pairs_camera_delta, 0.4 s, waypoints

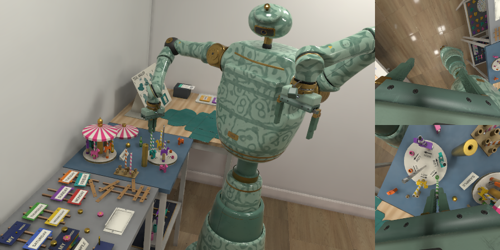R -179 25 1818, -11 90 42, -77 19 -61, 7. L 328 7 1129, -10 90 42, -65 -38 66, 110. Base. Camera 948, 11 -90 -42

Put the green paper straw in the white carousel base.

R: position x=+2 y=+12 z=+2 grip=+1 | L: position x=+0 y=+0 z=+0 | base forward=+0 left=+0 turn_left=+0.0
